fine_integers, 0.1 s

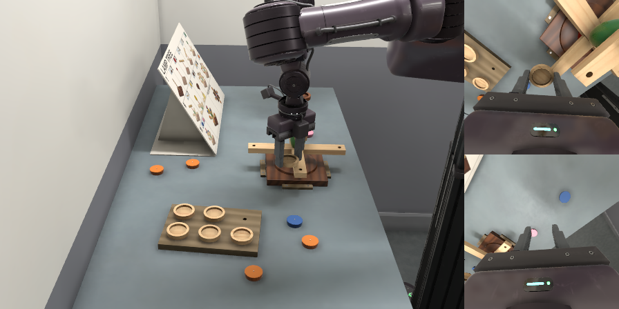R 395 -300 171, 0 0 -100, -42 -91 0, 43. L 330 121 114, 0 0 -100, -64 -77 0, 48. Base. Camera 166 1192 764, 24 -83 -51, -96 -28 1
39458,-30011,17096,-30655,6798,-27,4303,32988,12128,11367,-29488,10748,-41,4808,0,0,0

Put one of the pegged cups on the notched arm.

39462,-29996,17107,-30665,6801,-37,4303,32635,11437,11054,-29512,10745,-18,3782,-7,-10,1
